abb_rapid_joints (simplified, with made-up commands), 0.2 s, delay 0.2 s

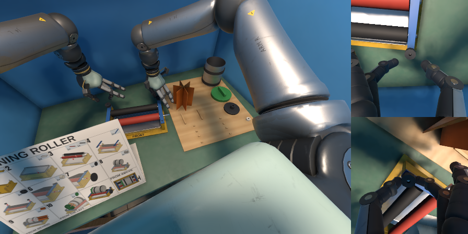R joints 113 20 -127 83 -67 25 -56, 602 -172 922, -2 -4 -100, -89 -45 4, 22, tips 0 -23 144, 23 78 145, 0 17 146, -23 87 142. L joints 108 3 -122 53 -74 36 35, 671 80 967, -1 -6 -100, 26 96 -6, 41, tips 0 31 145, 23 -98 133, 0 -28 146, -23 -103 129. Torso joints 697. Base. Head -27 54. Camera 123 -33 1414, 53 -27 -81, -45 -89 0
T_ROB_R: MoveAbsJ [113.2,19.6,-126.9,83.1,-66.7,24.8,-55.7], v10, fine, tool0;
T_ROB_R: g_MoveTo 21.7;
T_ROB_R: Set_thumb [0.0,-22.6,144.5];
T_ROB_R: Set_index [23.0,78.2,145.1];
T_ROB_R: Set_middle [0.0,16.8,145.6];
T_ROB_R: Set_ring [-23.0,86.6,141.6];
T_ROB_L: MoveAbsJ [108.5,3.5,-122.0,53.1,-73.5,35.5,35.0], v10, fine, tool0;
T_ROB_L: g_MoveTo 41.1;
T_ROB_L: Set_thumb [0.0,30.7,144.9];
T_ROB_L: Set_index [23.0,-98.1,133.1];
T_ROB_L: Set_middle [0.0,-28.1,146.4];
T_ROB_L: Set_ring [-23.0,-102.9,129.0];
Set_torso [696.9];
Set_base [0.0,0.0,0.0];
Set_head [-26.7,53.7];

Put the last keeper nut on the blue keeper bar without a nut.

T_ROB_R: g_MoveTo 6.6;
T_ROB_R: Set_thumb [0.0,-10.8,140.8];
T_ROB_R: Set_index [23.0,77.9,145.2];
T_ROB_R: Set_middle [0.0,0.7,140.4];
T_ROB_R: Set_ring [-23.0,87.9,139.5];
T_ROB_L: MoveAbsJ [105.6,3.9,-121.5,53.6,-71.5,32.8,36.1], v150, fine, tool0;
T_ROB_L: Set_thumb [0.0,30.2,144.8];
T_ROB_L: Set_index [23.0,-102.2,129.0];
T_ROB_L: Set_middle [0.0,-28.8,145.9];
T_ROB_L: Set_ring [-23.0,-102.9,129.2];
Set_base [0.0,-0.1,0.0];
